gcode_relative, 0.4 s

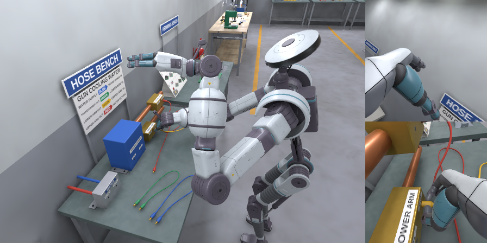R 871 68 48, 59 19 -78, 3 -98 -22, 2, tips 22 41 133, 27 71 136, 9 55 80. L 569 493 754, 95 -16 -28, -27 -87 -41, 119, tips 21 14 152, 30 -130 154, 6 -130 154. Base. Camera 53 1179 1058, 39 -73 -57, -89 -45 -4

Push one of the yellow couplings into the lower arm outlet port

T1 G91 G1 X-9.5 Y-1.9 Z14.4 A0.0 B0.0 C0.0 S15.8
T1 M100 (thumb) -0.6 -17.9 4.4
T1 M100 (index) -3.5 19.7 4.1
T1 M100 (middle) 0.0 -0.4 7.8
